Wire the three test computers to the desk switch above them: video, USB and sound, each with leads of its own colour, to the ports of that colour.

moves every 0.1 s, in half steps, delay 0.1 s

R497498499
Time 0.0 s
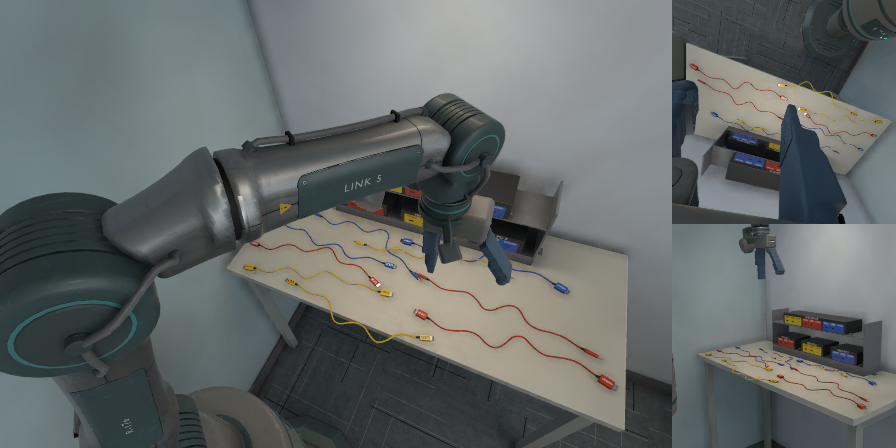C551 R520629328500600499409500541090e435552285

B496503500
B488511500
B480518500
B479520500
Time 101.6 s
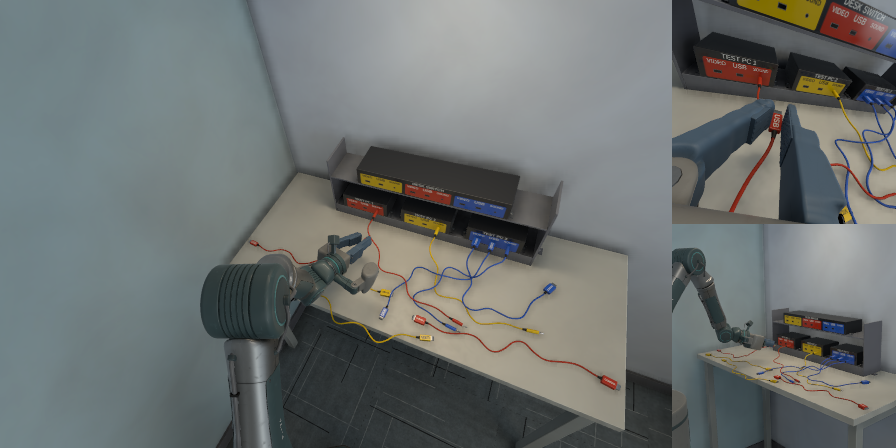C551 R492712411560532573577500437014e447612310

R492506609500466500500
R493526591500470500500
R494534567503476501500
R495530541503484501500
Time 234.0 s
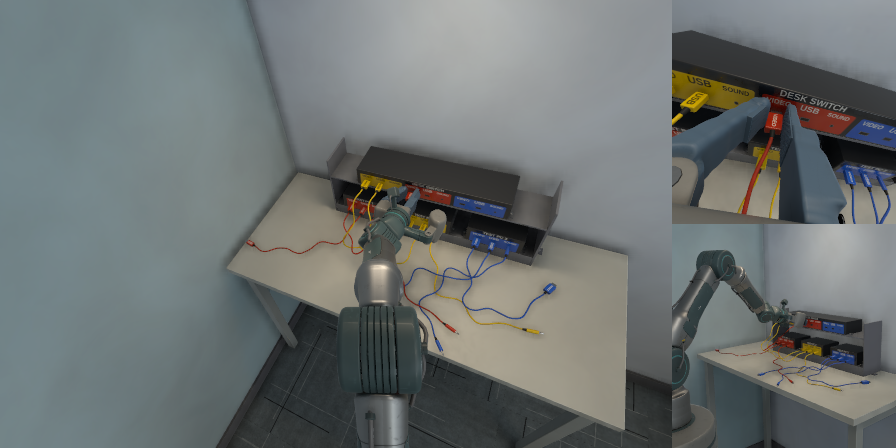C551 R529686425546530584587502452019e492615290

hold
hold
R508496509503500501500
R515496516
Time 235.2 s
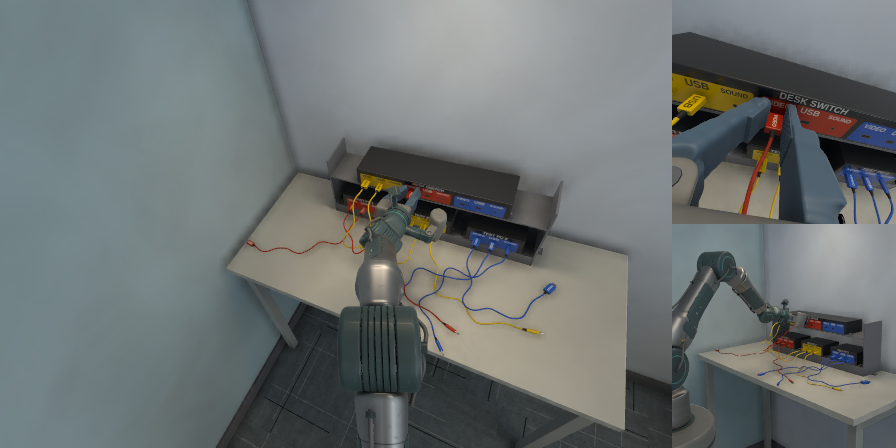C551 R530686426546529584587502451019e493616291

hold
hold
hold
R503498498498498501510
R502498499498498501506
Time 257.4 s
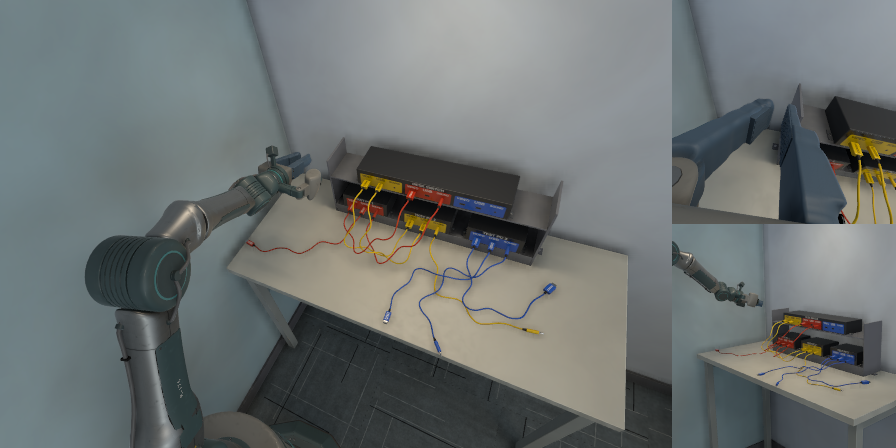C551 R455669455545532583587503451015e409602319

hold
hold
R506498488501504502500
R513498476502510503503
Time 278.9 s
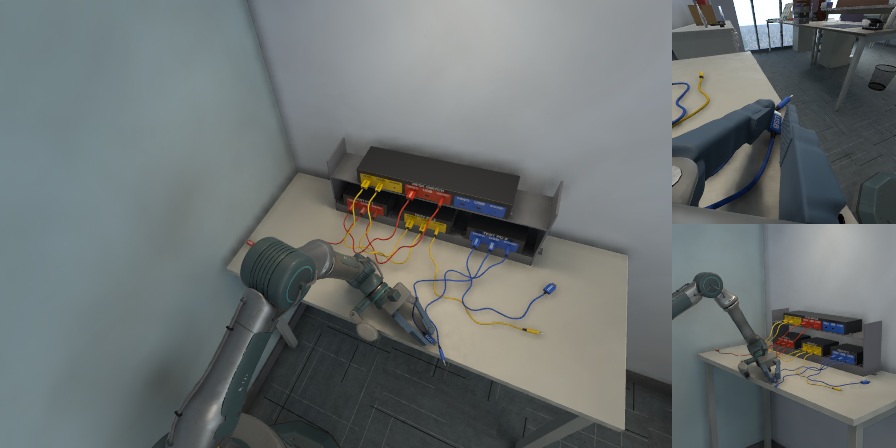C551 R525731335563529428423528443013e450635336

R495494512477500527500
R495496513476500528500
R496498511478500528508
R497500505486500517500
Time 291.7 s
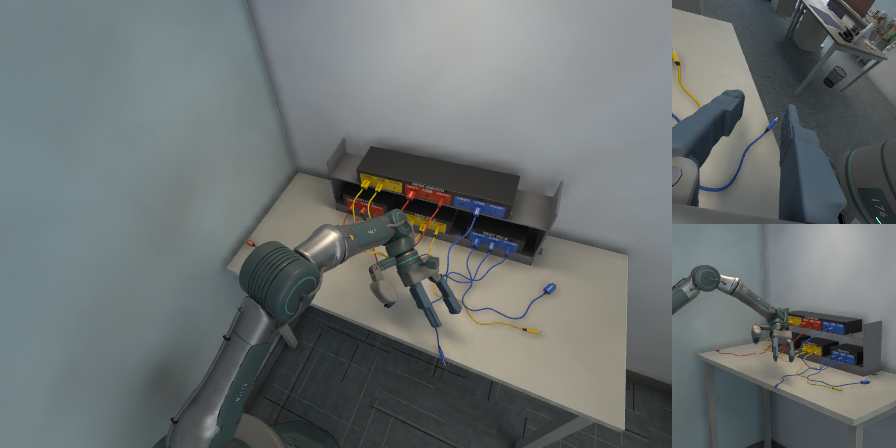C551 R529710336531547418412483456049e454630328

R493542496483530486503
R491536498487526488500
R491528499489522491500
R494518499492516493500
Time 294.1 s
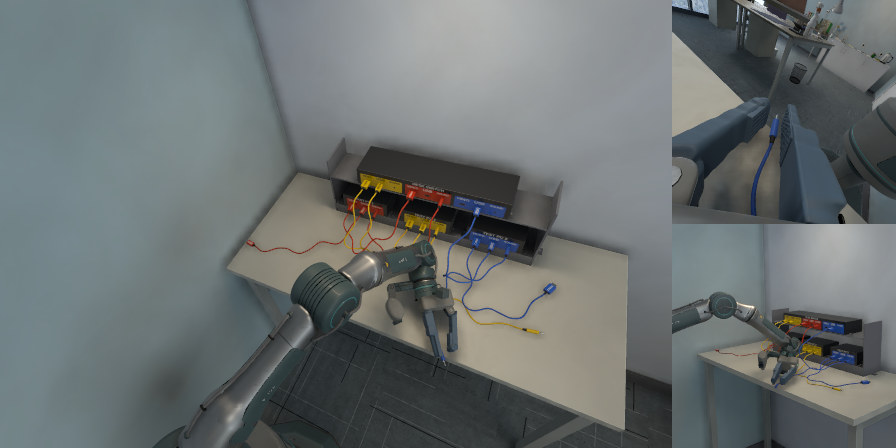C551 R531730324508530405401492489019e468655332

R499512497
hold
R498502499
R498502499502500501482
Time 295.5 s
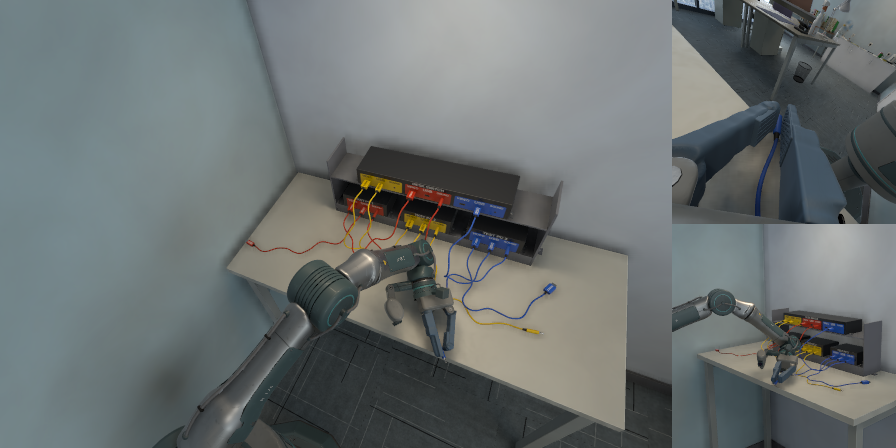C551 R531727324512533406402490484007e466649331

R475466454511472525500
R482464460514470522500
R487454472518470516500
R495446483522470512500
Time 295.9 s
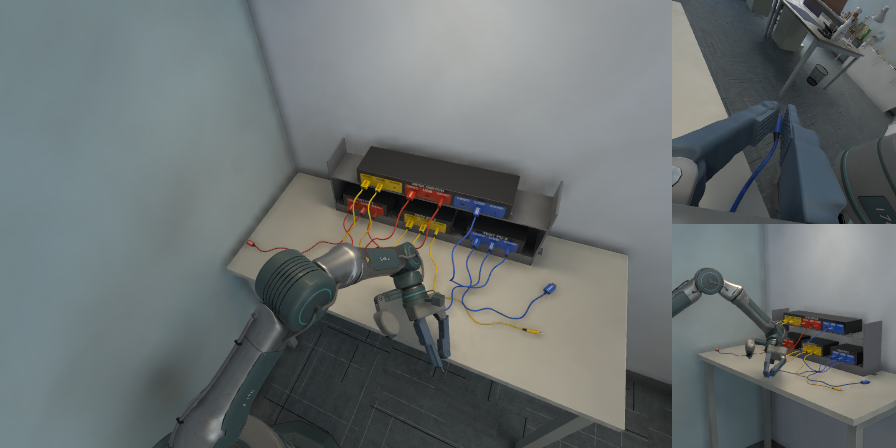C551 R527719316525543413410478463007e458628322

R499440487525470507500
R502436493525470505500
R503434497525470503500
R505434503524468501500
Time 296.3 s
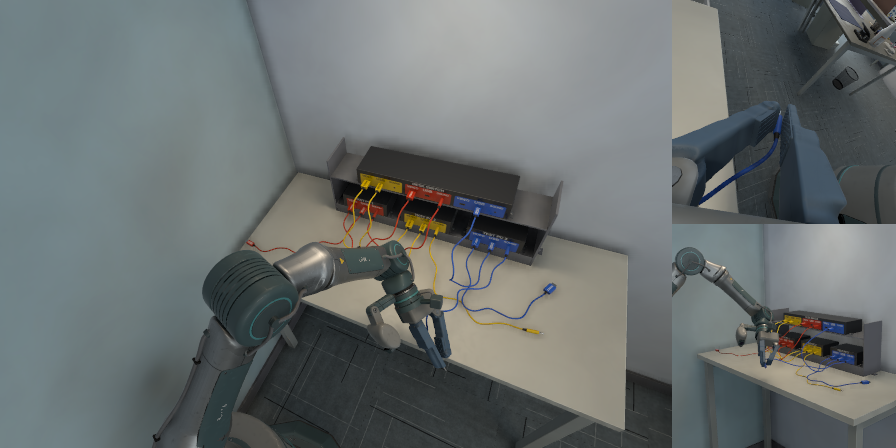C551 R527707313539559429422481441007e446609309

R508434507523468497500
R512440513522468496500
R518448522521466495500
R520458530518464495500
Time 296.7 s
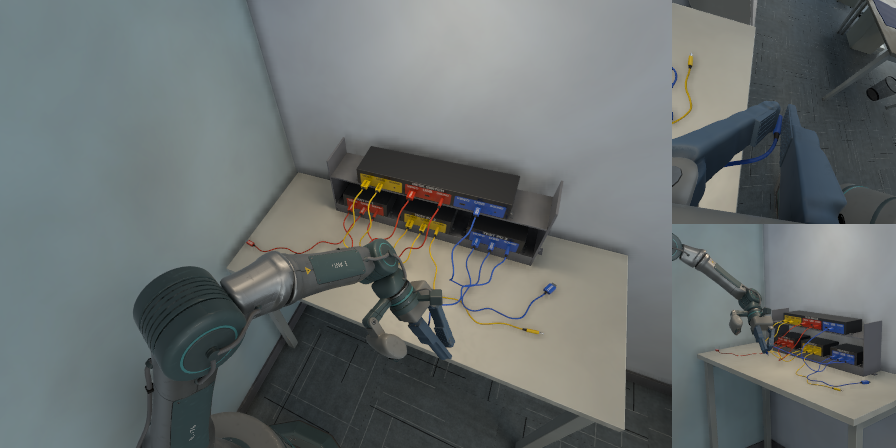C551 R529694314554568450438493422007e433597295

R523462535516462495500
R523468540514462496500
R526472545513462495500
R529478551511462495500
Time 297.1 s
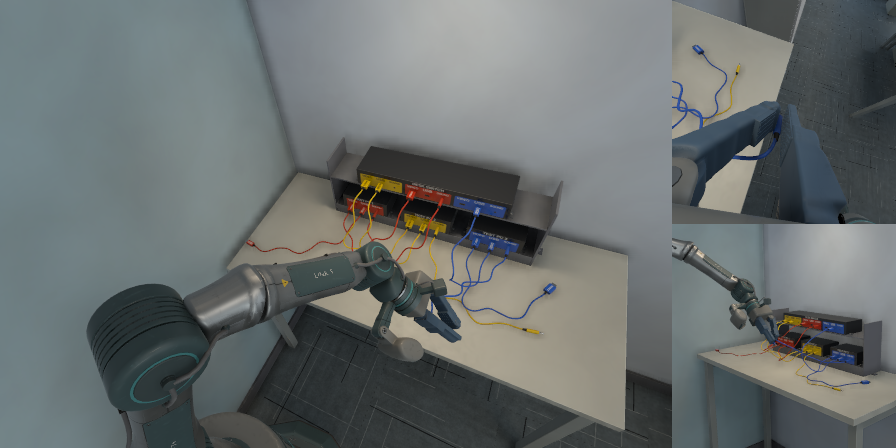C551 R534687322566571474460504408007e426592288

R531482552510460493500
R531486557508460493500
R533490559508460493500
R534494564508462492500
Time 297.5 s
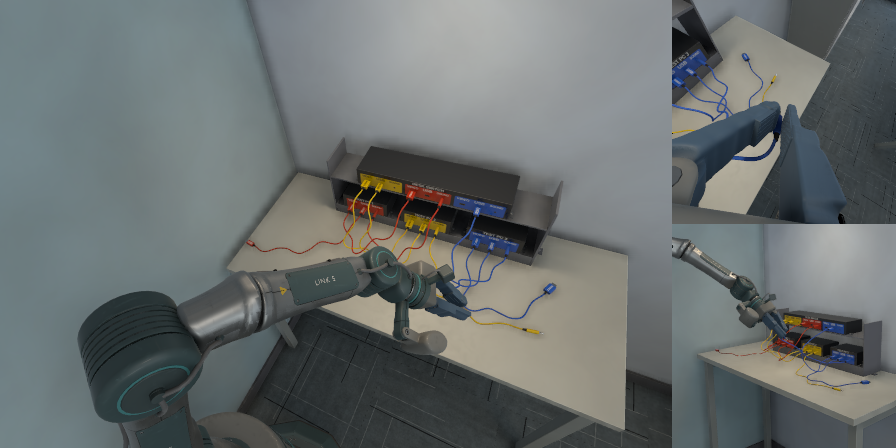C551 R541684333572569499488511401007e426592285

R534494565508462490500
R535498566507460491500
R535500567505460490500
R537502569506460490500
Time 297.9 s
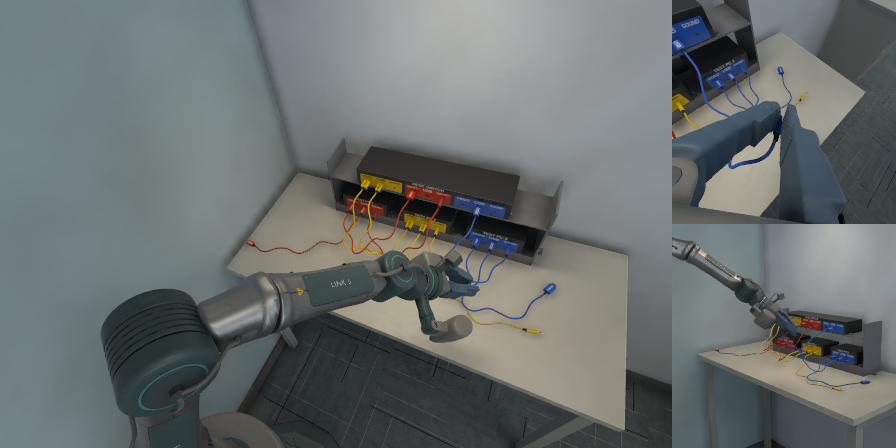C551 R548683346573565522516515402007e431594287

R537502572507462488500
R538502571508462487500
R539500569507462485500
R539500569508464483500
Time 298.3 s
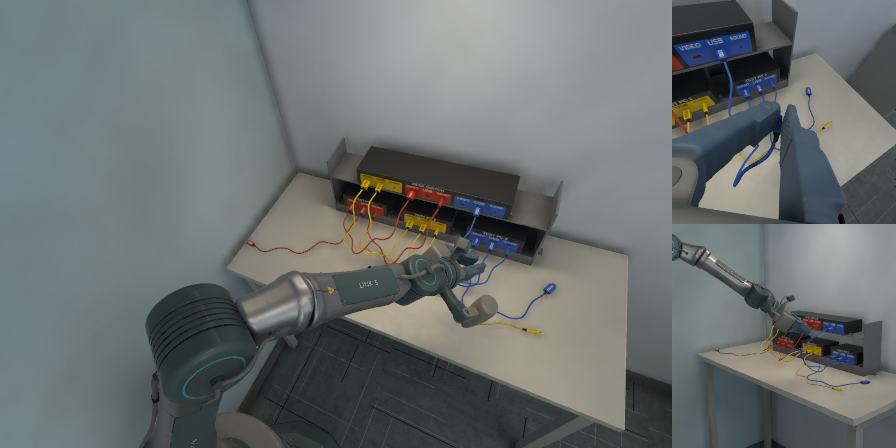C551 R556685361568558544543516411007e441599291

R538500568510464482500
R537500567510464480500
R535500564509466480500
R535500562510468481500
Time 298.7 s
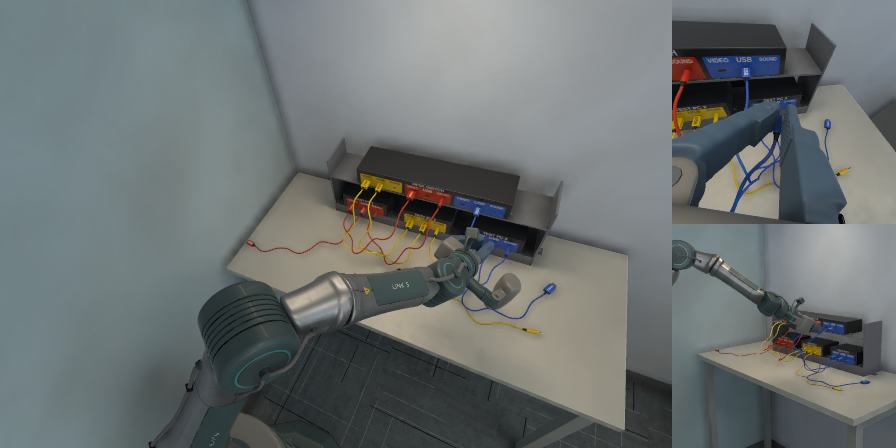C551 R565686375560548564567514427007e452607295

R531502560511470479500
R525502548510474480500
R519498537509480484500
R513496527507486490500
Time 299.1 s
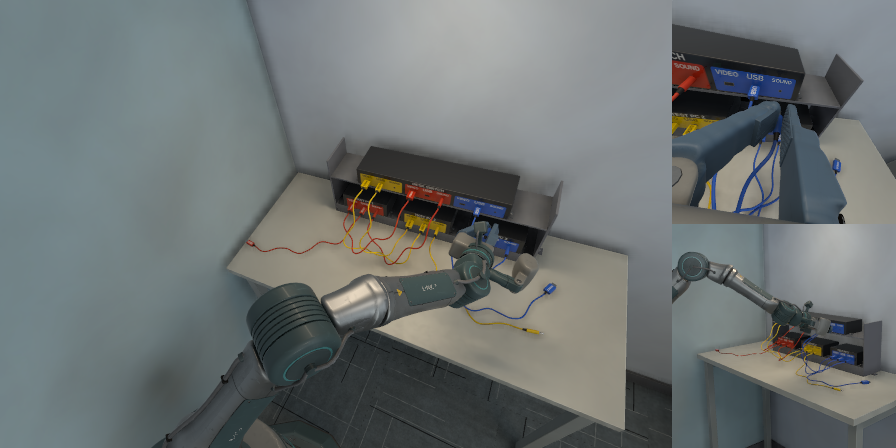C551 R571687387551536579582507444007e463617299

R509498519505492493500
R503498510503496495500
hold
hold
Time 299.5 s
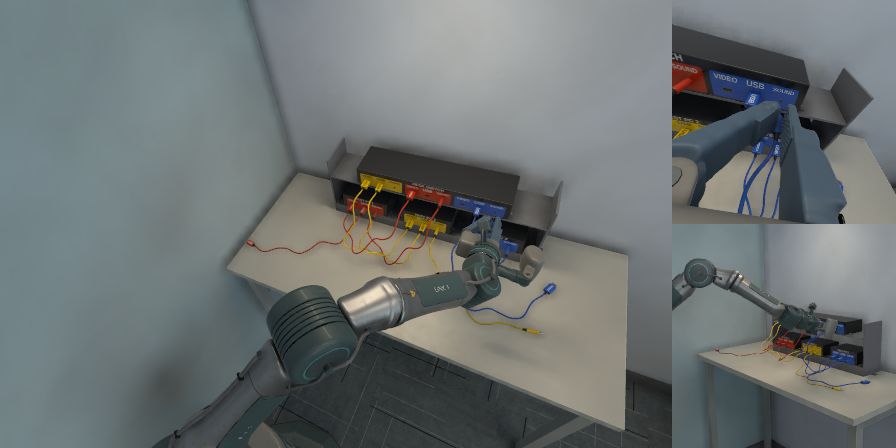C551 R574687392546530583587504450007e468622300

R496498498
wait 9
R497496500
hold
hold
hold
R502496506497498500500
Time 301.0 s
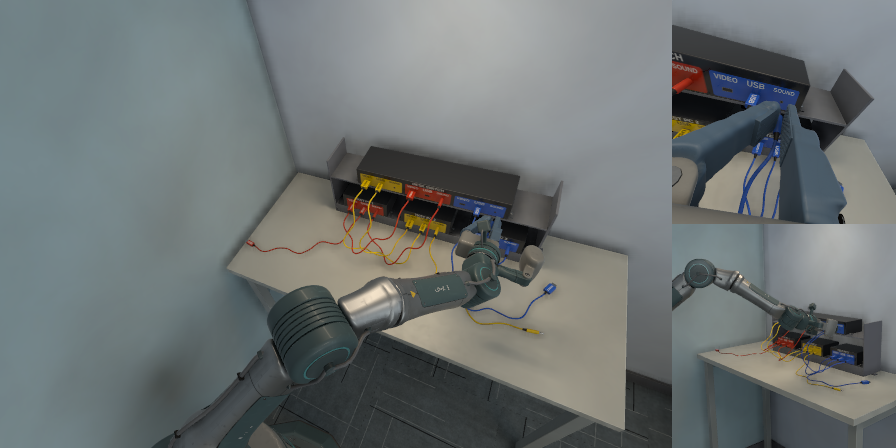C551 R574687392547530583587504450007e468622300

R507496515
R509498523497498500500
R509498523
R508498519
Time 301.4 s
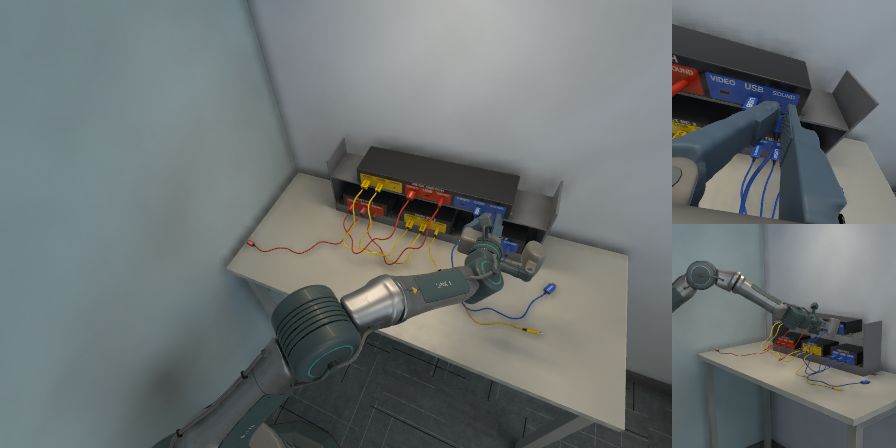C551 R575687395545531583587503451007e469624302

R505496514
R503496512
R502496511
hold
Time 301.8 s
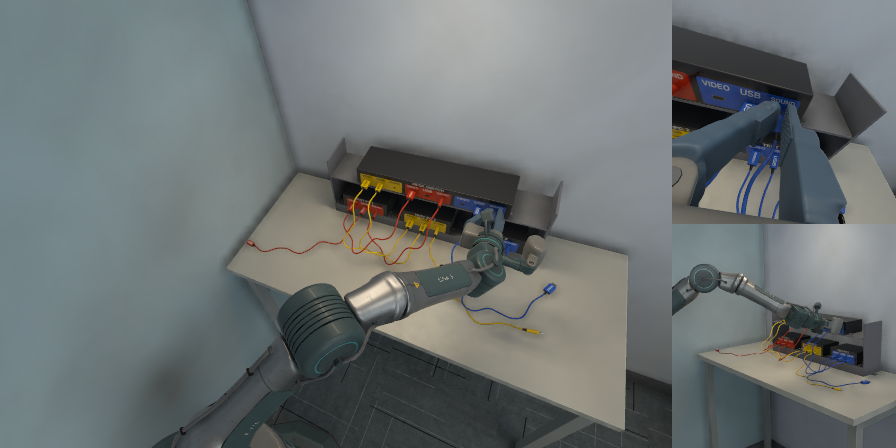C551 R577687398545532583587502451007e470627304

hold
R498496501
hold
R498496501500500500510
R498496501500500500506
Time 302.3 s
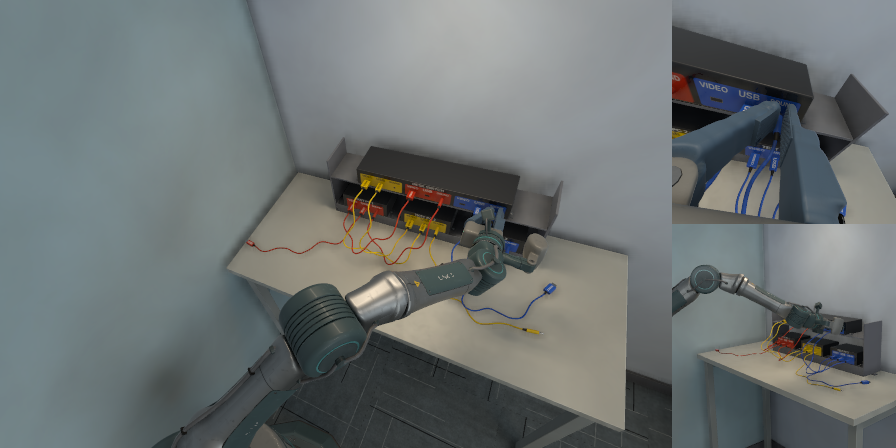C551 R578687399545532583587502451007e471627304

R497496499
R495500493
R493502486
R492502488
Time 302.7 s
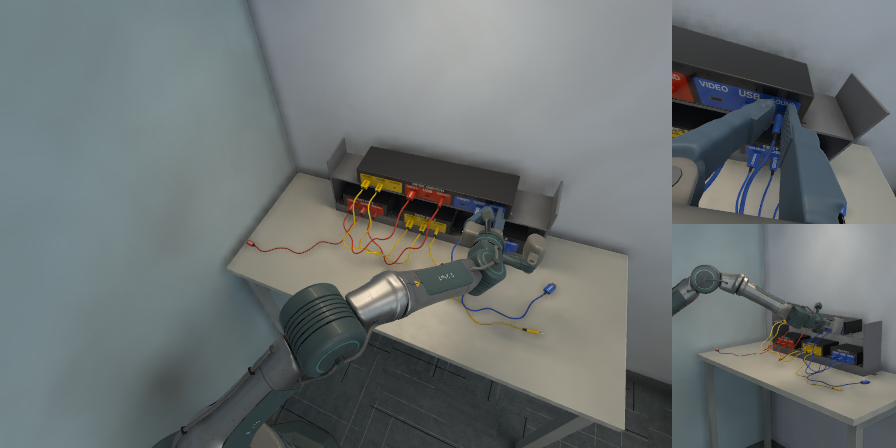C551 R577688398545532583587502451013e471627304

hold
hold
R497496499500502500487
R497496499
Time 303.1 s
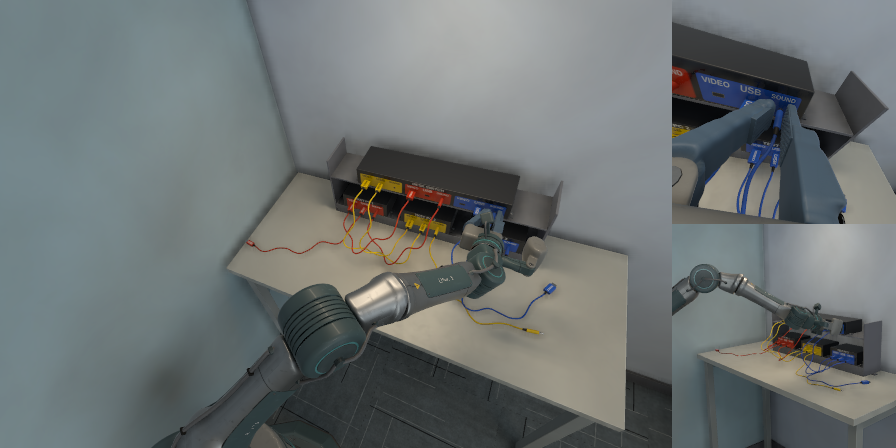C551 R577688397545532583587502451013e470627303

hold
hold
hold
R496496501497498502500
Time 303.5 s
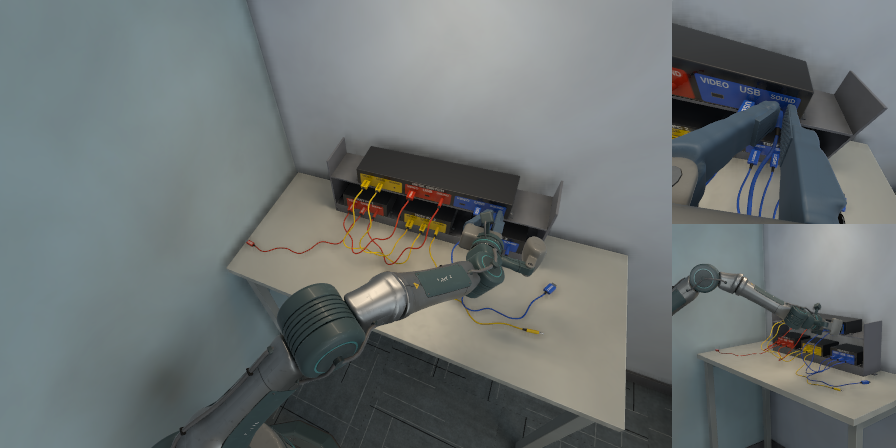C551 R577688397546532583587503451008e470626304

R496496501494498502500
R497496507496500501500
R499496513
R501496519
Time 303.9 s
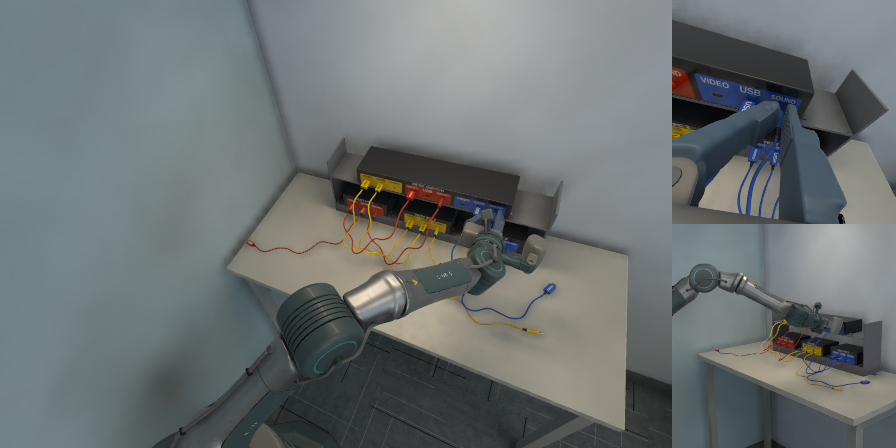C551 R577688398546535582587502450008e470626304

R501494523
R500494524
R500494529504498499500
hold
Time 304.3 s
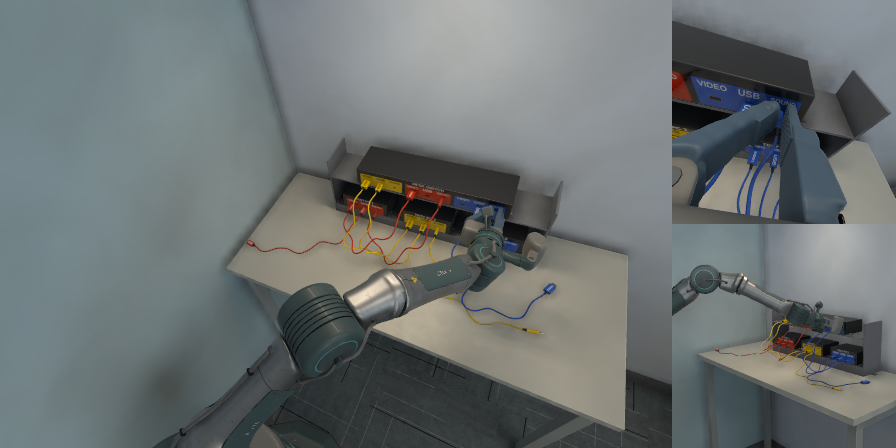C551 R578688399546536581587502450008e470628305

R501494526
R497496514
R495496503502500499500
R496496501
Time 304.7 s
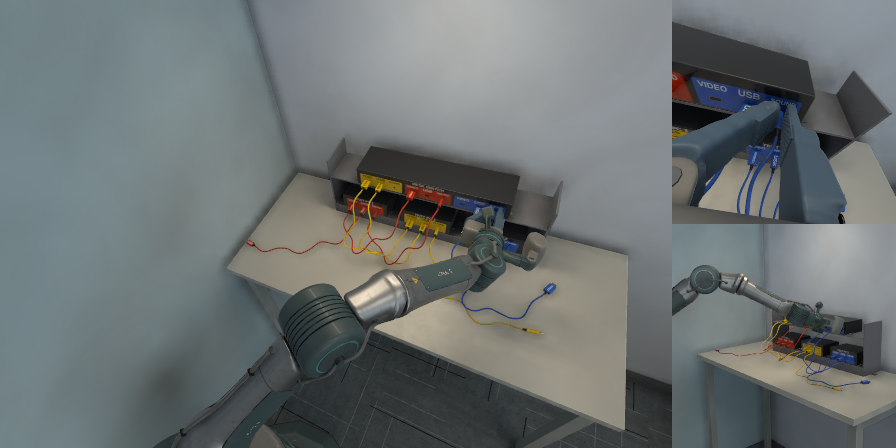C551 R578688399546535582587502450008e470628305

R494496499
hold
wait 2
R494496499
hold
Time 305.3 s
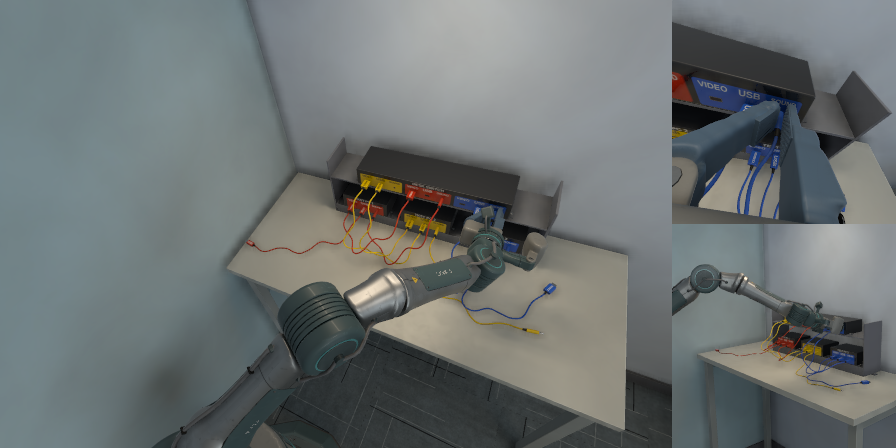C551 R578688399546535582587502450008e470627305

hold
R494496499500498500510
R496496501500498500507
hold
hold
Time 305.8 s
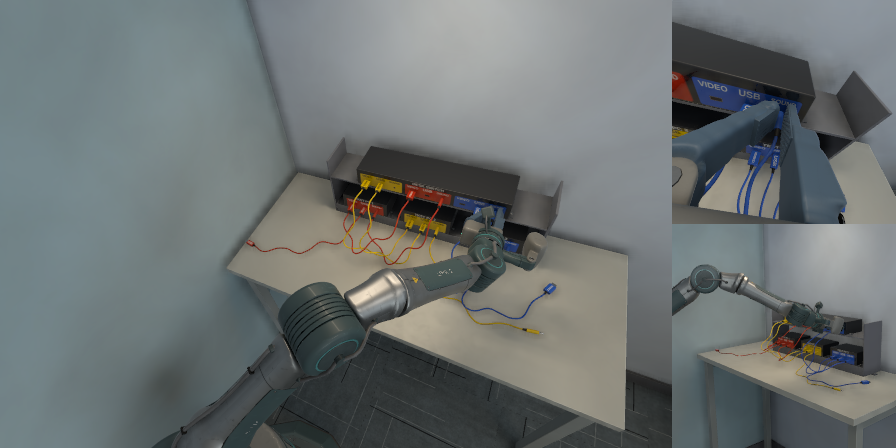C551 R578688399545535582587502451014e470627304

R496486493
R493474483
R494454463502504499500
R504446445500508500506
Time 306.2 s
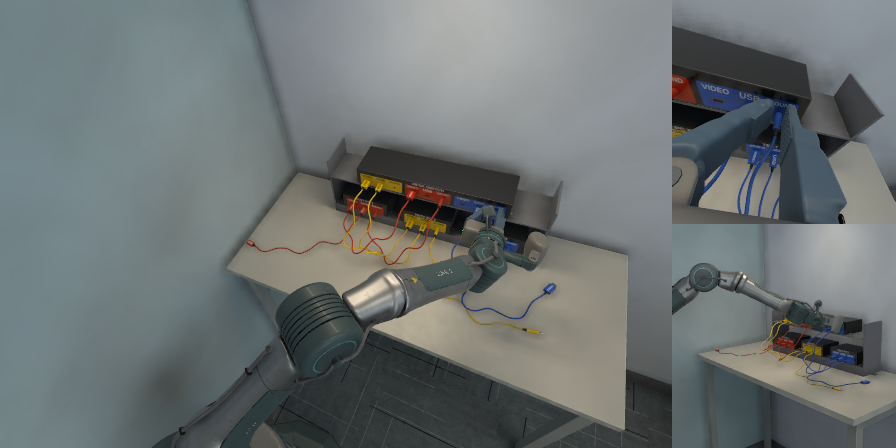C551 R577685397545535582587502451015e469626303

R529462429500512500500
R556490420500516500511
R572508416499518498500
R575510417499518498506
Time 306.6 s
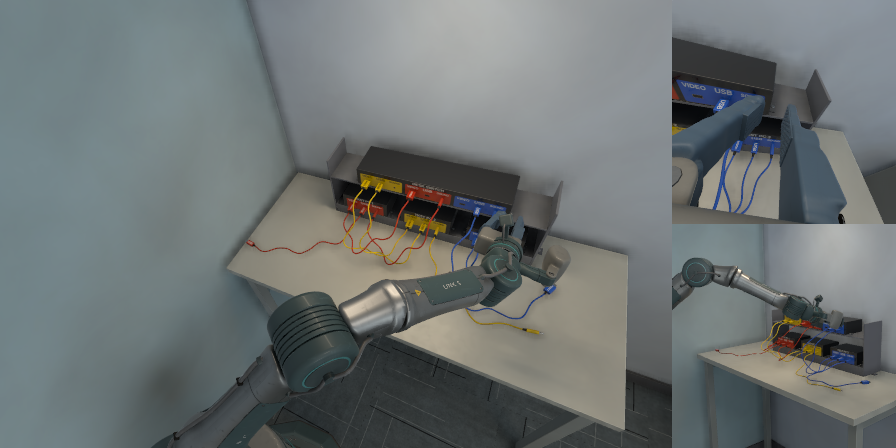C551 R585680382553535577582502443026e468621297

R571516420499518498500
R568528422500520500507
R561548430499522499500
R551568441499524499505
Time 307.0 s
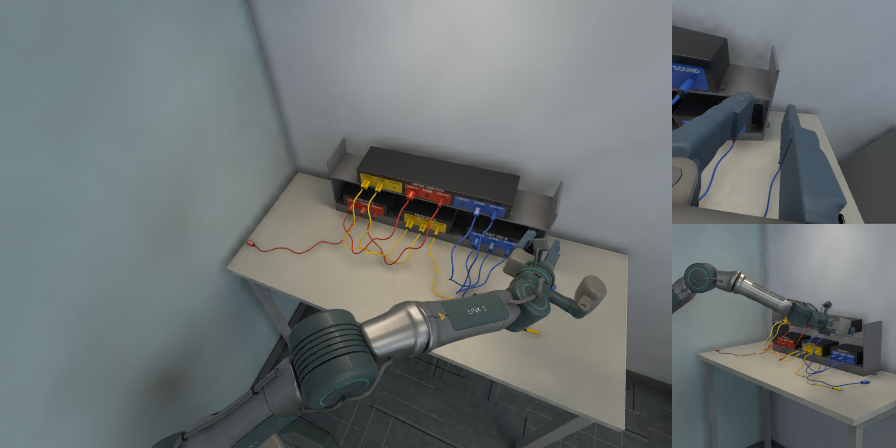C551 R600685366563535569574502432039e474626293

R534586458499522499500
R520596475498522499505
R509600486500520497500
R502598494500518497503
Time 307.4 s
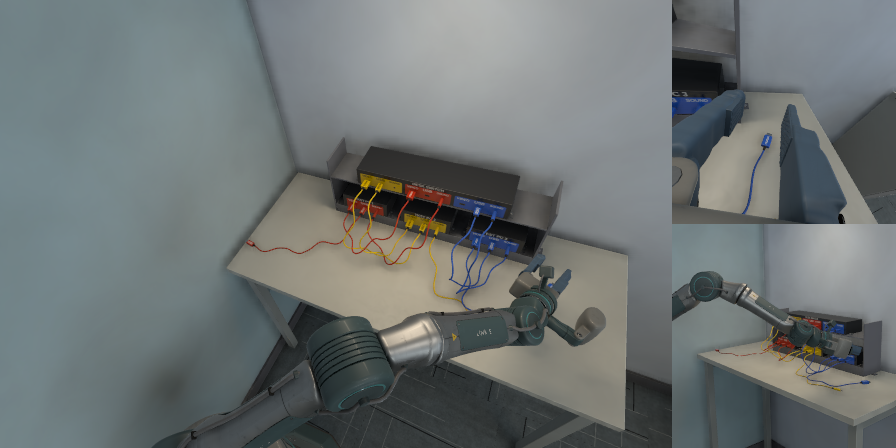C551 R607704358573535559562500422048e480633293

R498584496500514500500
R498564496500512500500
R499540497498508499500
R498526499498506499500
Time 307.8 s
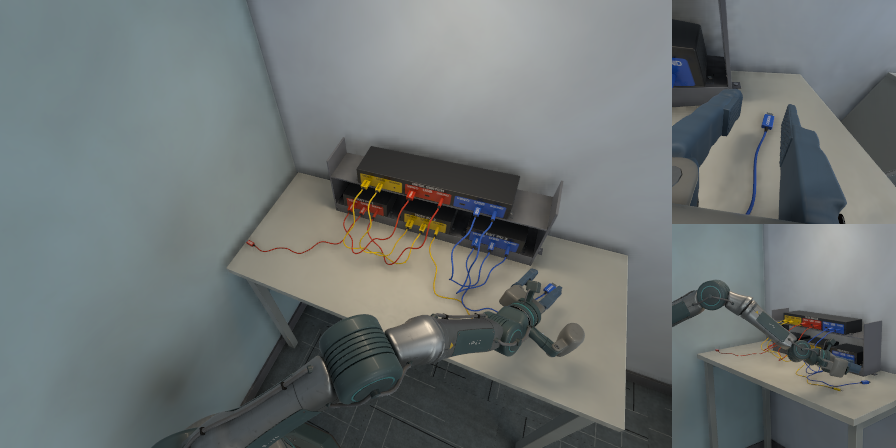C551 R607721357578535552555500416051e483641297

R498508499
hold
hold
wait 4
R506504509500498500492
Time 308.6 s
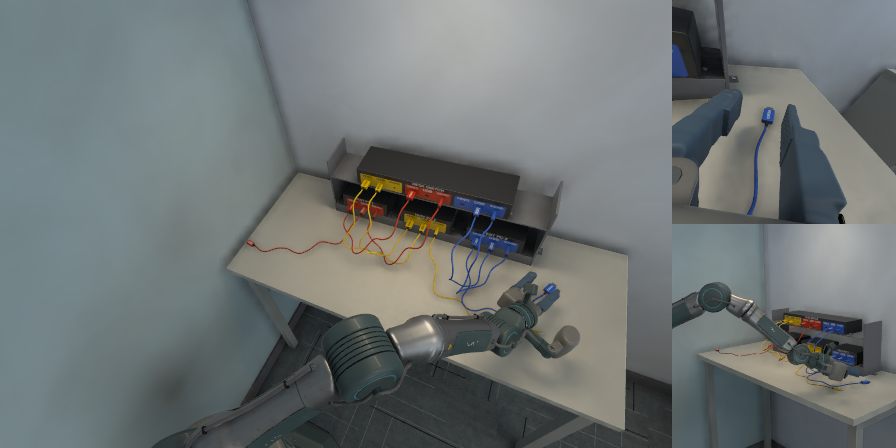C551 R608723357579535550554500416051e484643298

R519512519500496500479
R529522530500494500500
R532524532500494500489
R522526524
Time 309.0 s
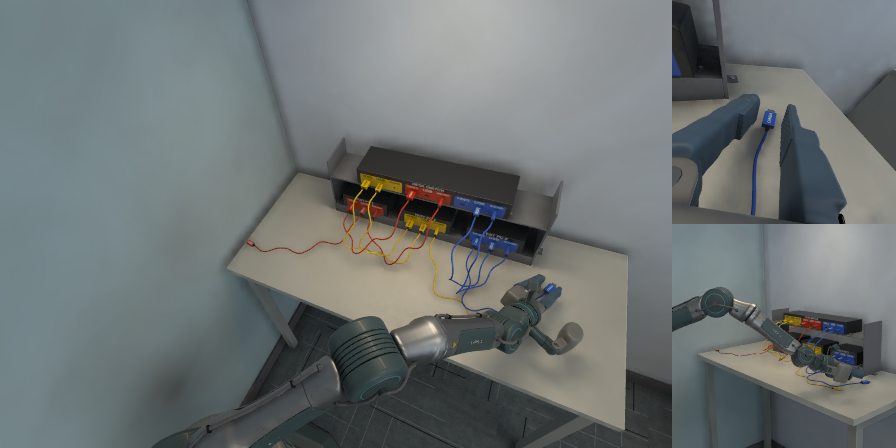C551 R611726361578536552556500417030e486650299

R508522513499498497500
R499518504
R499512502
hold
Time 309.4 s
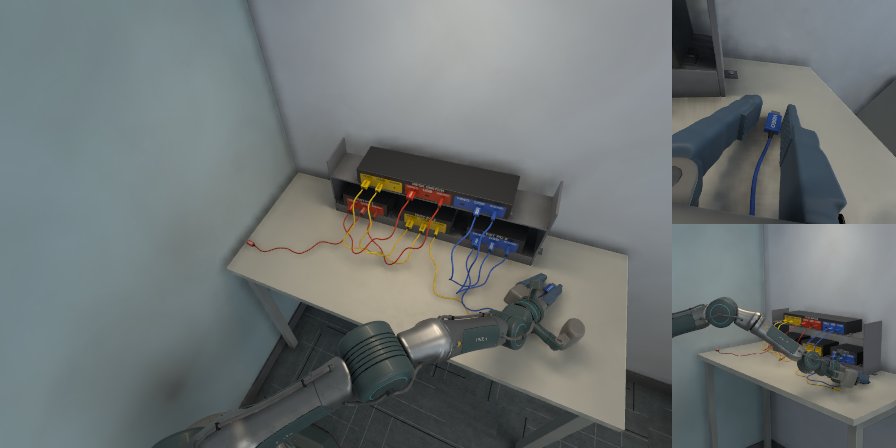C551 R615732365577535553557499418029e489658301

R497500500
hold
R496500499500500500472
hold
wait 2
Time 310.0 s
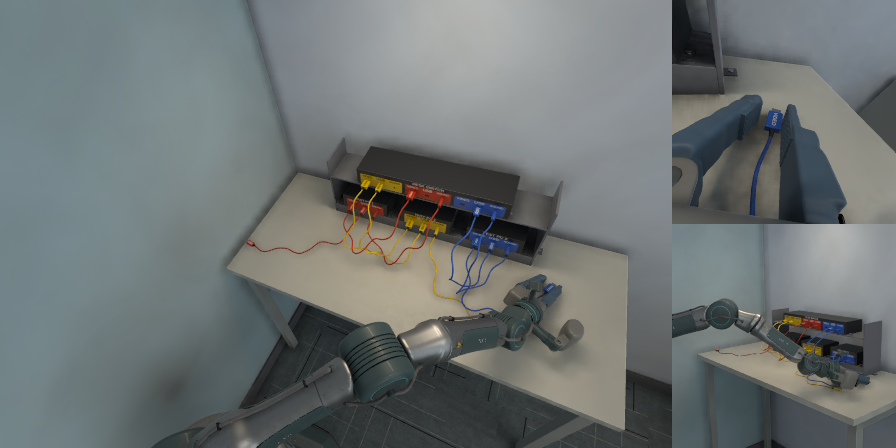C551 R615733365577535553557499418029e489659301

hold
hold
hold
hold
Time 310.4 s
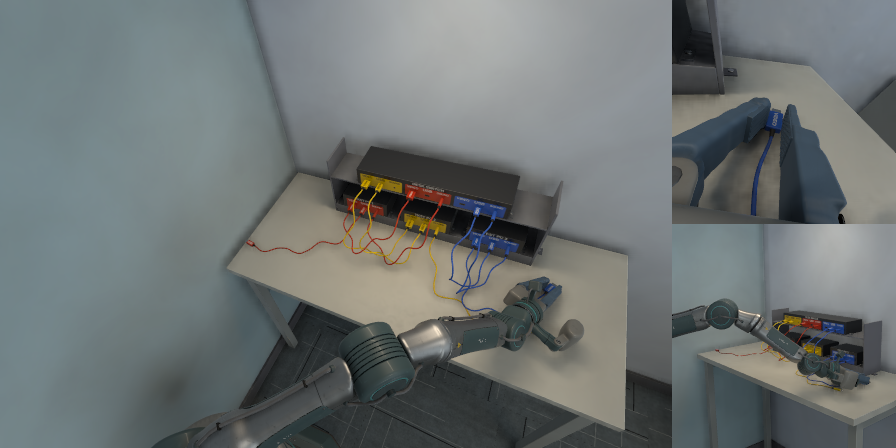C551 R615733365577535553557499418019e489659301

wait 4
R494484498
R489468495
R470444481500496500500
R447440464500494500500
R422452447502492501500
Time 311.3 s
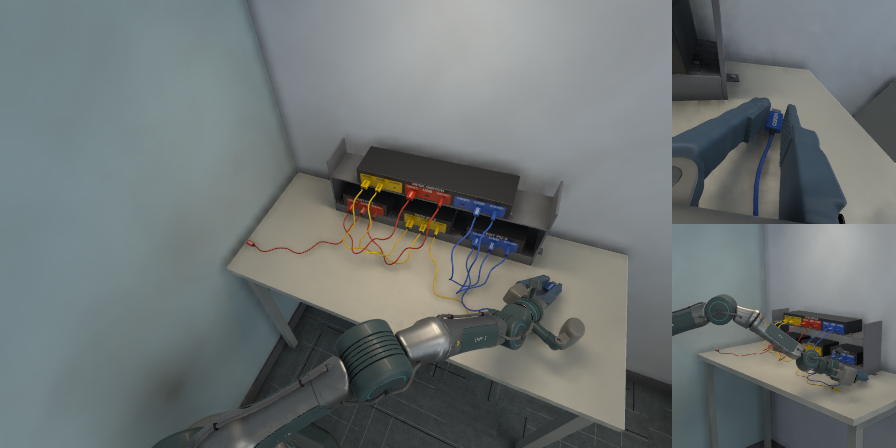C551 R613728363577535554558499418019e487653300

R407474440500490500500
R396486441500488500500
R390488451500488500500
R383486468499488502500
